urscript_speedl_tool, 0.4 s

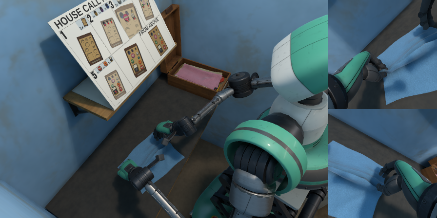R -31 871 555, -9 100 -3, -72 -4 70, 27, tips 16 27 124, 24 68 125, 6 69 125, -10 40 63, -22 40 57. L -150 891 402, 2 100 9, 71 5 -71, 0, tips 14 -38 125, 24 -49 125, 7 -50 125, -10 -43 56, -22 -42 51. Base. Camera 912, -2 76 65, 100 3 0

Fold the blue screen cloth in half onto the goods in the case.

speedl(in_tool([0.002, 0.017, -0.006, -0.03, -0.01, -0.03]), a=5) # right
rq_move(174) # right
set_thumb([0.000, 0.000, 0.000]) # right
set_index([0.000, 0.000, 0.000]) # right
set_middle([0.000, 0.000, 0.000]) # right
set_ring([0.000, 0.000, 0.005]) # right
set_little([0.000, 0.000, 0.003]) # right
speedl(in_tool([0.000, 0.000, 0.000, 0.00, 0.00, 0.00]), a=5) # left
rq_move(255) # left
set_thumb([0.000, 0.000, 0.000]) # left
set_index([0.000, 0.000, 0.000]) # left
set_middle([0.000, 0.000, 0.000]) # left
set_ring([0.000, 0.000, 0.000]) # left
set_little([0.000, 0.000, 0.000]) # left
set_base([0.000, 0.000, 0.000])
